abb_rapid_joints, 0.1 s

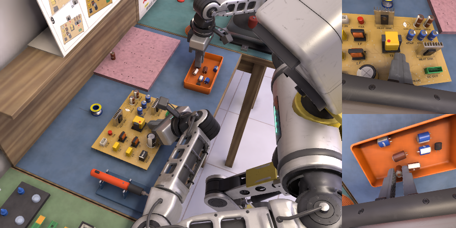R joints 120 96 -113 129 -88 97 49, 293 -378 795, 0 0 -100, 26 97 0, 14. L joints 75 14 -91 122 25 -82 78, 402 -91 789, 67 -40 -63, -52 -86 0, 0. Torso joints 229. Base. Camera 292 487 1535, 7 -64 -76, -99 -14 3
T_ROB_R: MoveAbsJ [119.7,95.7,-113.3,128.7,-88.3,96.6,48.6], vmax, fine, tool0;
T_ROB_R: g_MoveTo 14.4;
T_ROB_L: MoveAbsJ [74.6,13.6,-90.8,121.9,25.2,-82.3,78.5], vmax, fine, tool0;
T_ROB_L: g_MoveTo 0.0;
Set_torso [228.5];
Set_base [0.0,0.0,0.0];

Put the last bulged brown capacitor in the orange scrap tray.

T_ROB_R: MoveAbsJ [119.6,95.6,-113.2,128.4,-88.3,96.6,48.9], vmax, fine, tool0;
T_ROB_R: g_MoveTo 26.4;
T_ROB_L: MoveAbsJ [74.4,13.5,-91.1,121.3,25.8,-82.1,78.3], vmax, fine, tool0;
Set_base [-0.1,0.0,0.0];
